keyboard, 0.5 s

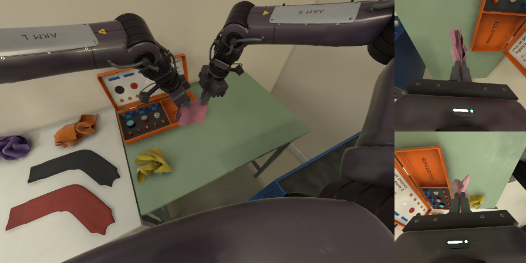R 23 412 438, -32 95 -1, 43 13 -89, 4. L -39 393 409, 31 91 28, -43 -12 89, 4. Base. Head -16 54. Camera 639, 0 82 58, 100 0 0

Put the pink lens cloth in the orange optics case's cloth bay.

R> a15 r2 w39 i11 e2 l11 x1 L> a19 f20 w38 i7 e1 l3 x4
